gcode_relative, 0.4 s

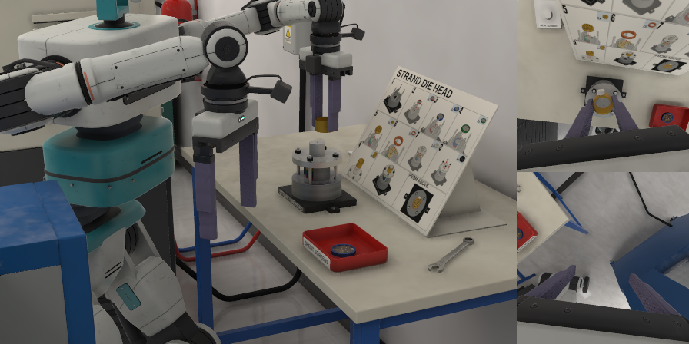R 480 -345 224, 0 0 -100, 0 -100 0, 128. L 390 337 178, 0 0 -100, 87 -50 0, 43. Base. Camera 1019 -1432 706, -39 86 -32, 91 40 -2

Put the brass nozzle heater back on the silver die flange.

T2 G91 G1 X-9.9 Y-15.2 Z-8.6 A0.0 B0.1 C-9.4 S33.3
